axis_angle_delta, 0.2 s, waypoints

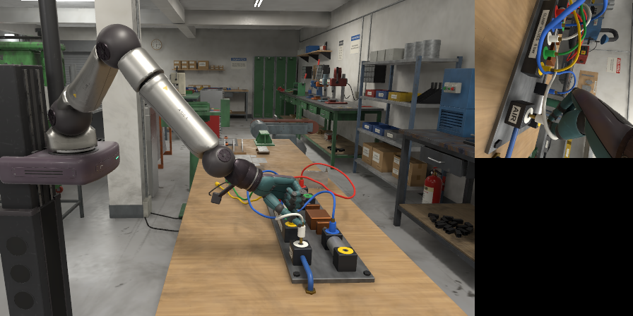R 715 -244 115, 65 -46 -61, 57 82 -2, 0, tips 15 35 126, 16 53 126, 6 44 67, -10 42 59, -22 41 53. Base. Camera 604 -1061 450, -4 97 -22, 100 5 1

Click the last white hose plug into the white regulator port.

position: 0.0 -0.1 -0.9; rotation: 0.03 0.06 1.00 1.0; gripper: 0.1; thumb: 0.0 1.2 -0.3; index: 0.1 -0.8 -0.3; middle: 0.0 0.0 0.0; ring: 0.0 0.0 0.0; little: 0.0 0.0 0.0
base: 0.0 0.0 0.0
